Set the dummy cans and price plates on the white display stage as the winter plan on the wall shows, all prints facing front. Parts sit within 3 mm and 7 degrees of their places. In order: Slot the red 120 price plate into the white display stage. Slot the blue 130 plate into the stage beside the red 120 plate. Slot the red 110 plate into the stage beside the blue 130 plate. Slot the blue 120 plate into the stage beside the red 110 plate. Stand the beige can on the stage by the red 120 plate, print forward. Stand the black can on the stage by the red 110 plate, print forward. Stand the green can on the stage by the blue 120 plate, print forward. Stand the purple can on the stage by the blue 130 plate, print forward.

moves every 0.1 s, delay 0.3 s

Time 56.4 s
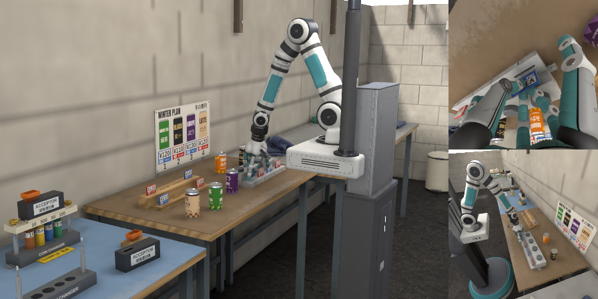C512 R536642807488597521415479548002t500493646i589471645m506508647r495508648l408470644e581490767

R501503500
R502502500
R503501499
R501501500498500498500
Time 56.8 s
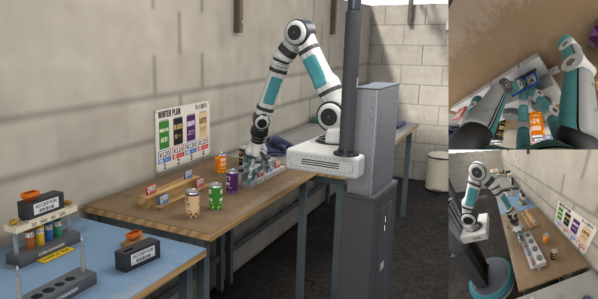C512 R536645807489597522415479548002t500493646i589471645m506508647r495508648l408470644e579492768

R499501500496500496500t501513492m492493494r511487489
R498502502494500496500t501513492
R499503503492500497500t501513492
R499502504491499497500t501513492m492490492r510487490
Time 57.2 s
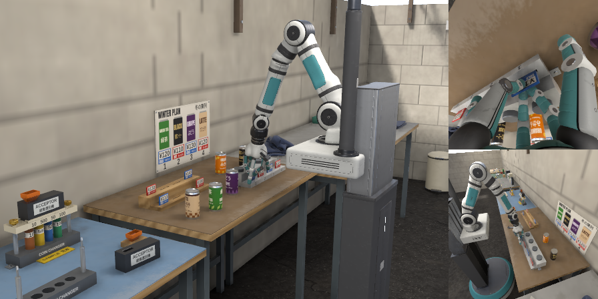C512 R536645807491598520414482548002t500493646i589471645m506508647r495508648l408470644e578492769

R499502505492499496500t501513492
R499502503494500497500t501513492r511486489
Rt501513492
Rt501513492
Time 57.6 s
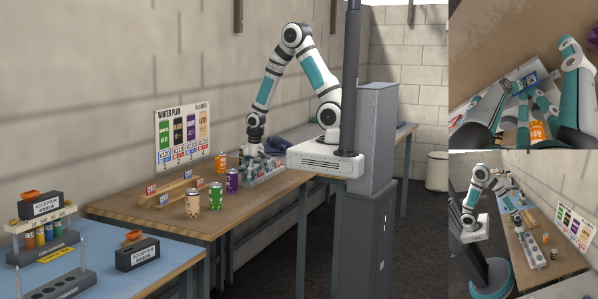C512 R535647808496600508413493549002t500493646i589471645m506508647r495508648l408470644e576494773

R501500501500500500500t501513492
Rt501513492r510486490
Rt501513492m491491493
Rt501507496m495495496r506492495
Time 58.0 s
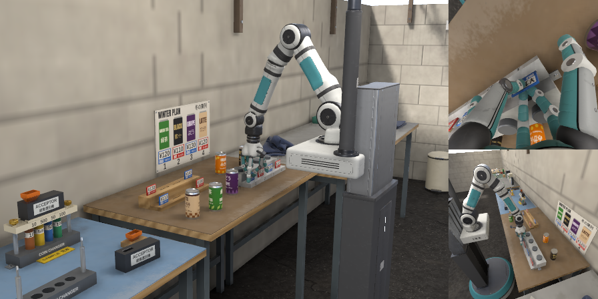C512 R535647808498600504413496549002t500493646i589471645m507508647r495508648l408470644e575496775

Rt500501500m500499500r501499500
Rt500499500m500501500r500501500
R500501500m501501500
R500500500t500500499r500501499
Rt500500499m501502500r500501499
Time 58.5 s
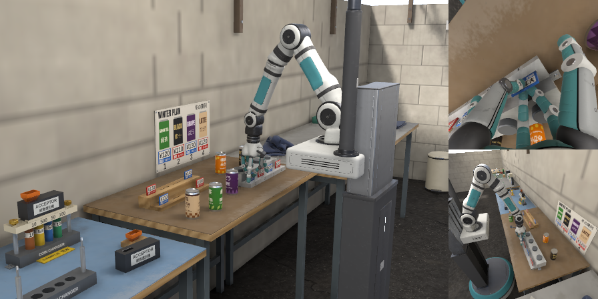C512 R535647808498600504413496549003t500492647i589471645m507508647r494508648l408470644e575496775

R500496501t500497499m503506500r498505499
R501491500t500492499i511496494m506510500r495509499l490497494
R501487500t500487499i516495491m508514500r494510499l485495490
R501485500t500488500i516495490r493509500l484495489
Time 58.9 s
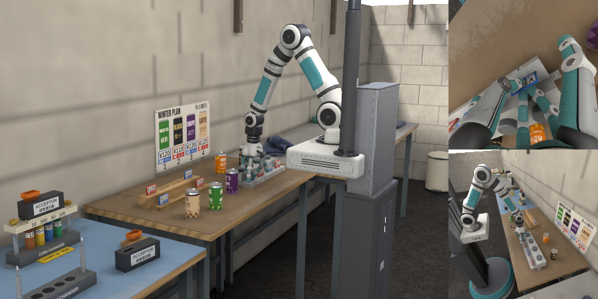C512 R535647808498600504413496549005t500490647i589471645m507508647r493508648l408470644e575496775

R501487500t500489500i512496491m506509500r493508500
Rt500490500i509497492m506508500r493508500l492497493
Rt500489500i507498494m506508500r493509500
Rt500489500m507509500r493510500
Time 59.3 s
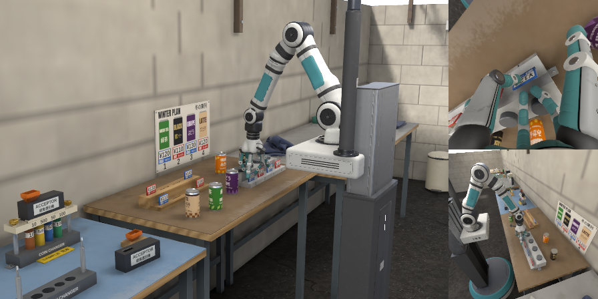C512 R535642809498600504413496549028t500478646i603466638m514519646r488517646l396466637e578493772

Rt500489500m507510500r493510500
Rt500489500m507510500r493510500l499500499
Rt500491500m506508500r494508500
Rm503504500
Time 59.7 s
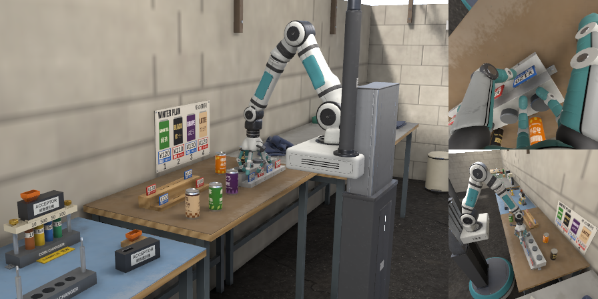C512 R535641808498600504413496549052t500466646i612464630m520528646r480527646l388464630e579493772

hold
R502498500
R502494500e500495500
R501489500e499490500
